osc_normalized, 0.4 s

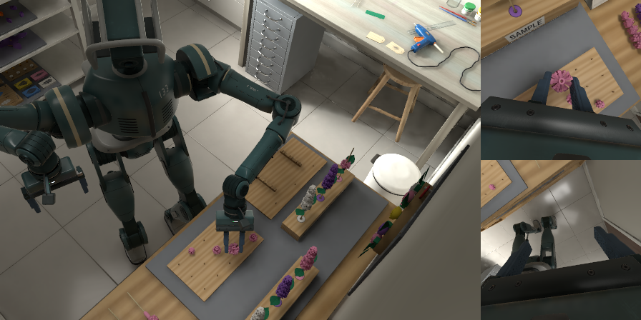R 313 -314 385, 0 0 -100, 0 -100 0, 110. L 554 71 127, 48 -25 -84, -46 -89 0, 33. Base. Camera 980 -279 1369, -46 35 -82, 51 85 8

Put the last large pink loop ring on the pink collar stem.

[0.000, 0.000, 0.000, 0.000, 0.000, 0.000, -1.00, -0.171, 0.545, 0.177, 0.010, -0.010, -0.001, 0.45, 0.000, 0.000, 0.000]
